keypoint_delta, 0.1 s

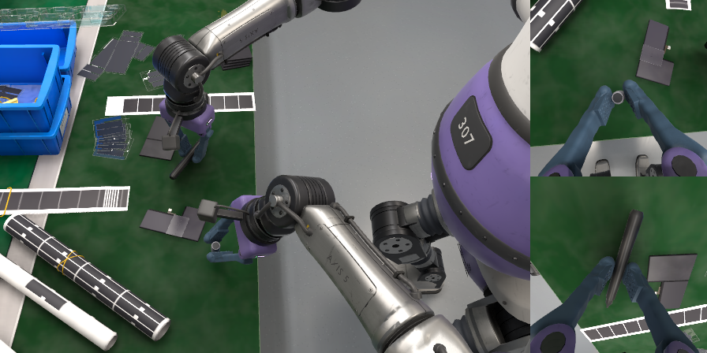R -108 720 599, 0 100 0, -88 0 47, 13. L -48 698 384, -55 82 13, -22 -29 93, 13. Camera 1504, 3 80 60, 100 -4 0

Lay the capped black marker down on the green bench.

R499491499491500494510500505 L501497500491487514494495528
